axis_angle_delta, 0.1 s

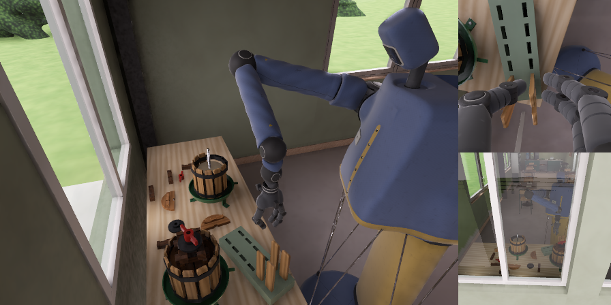R 472 118 269, -1 -1 -100, -80 -59 1, 25, tips 0 -24 176, 15 23 178, -15 23 178. Base. Camera 471 882 1095, 17 -83 -54, -98 -18 -4

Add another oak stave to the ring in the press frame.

position: -2.7 4.1 -1.4; rotation: 0.07 -0.03 1.00 6.5; gripper: 2.5; thumb: 0.0 0.0 0.0; index: 0.0 0.0 0.0; middle: 0.0 -0.1 0.0
base: 0.0 0.0 0.0
